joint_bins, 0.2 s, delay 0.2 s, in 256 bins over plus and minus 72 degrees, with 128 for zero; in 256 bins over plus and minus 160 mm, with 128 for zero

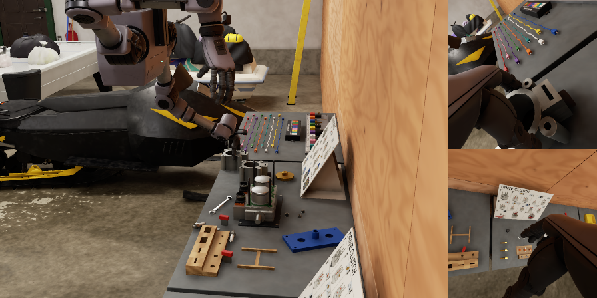R joints 1 118 97 -71 82 -137, 377 -456 1452, -40 23 -89, 71 -54 -46, 96, tips 15 -12 123, 26 105 124, 5 106 125, -16 106 122, -40 102 103. L joints -13 26 69 -14 -59 102, 276 588 872, 0 0 -100, -1 -100 0, 82, tips 14 0 125, 25 -94 126, 5 -100 125, -11 -40 60, -27 -38 55. Torso joints 697. Base. Camera 635 -1791 1753, -16 93 -33, 99 16 -2

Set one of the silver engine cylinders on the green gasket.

128 128 128 128 128 128 255 128 128 128 128 128 128 128 128 128 128 128 128 128 128 128 121 135 144 135 117 129 177 129 128 128 128 128 128 128 128 128 128 128 127 128 128 128 128 128 128 128
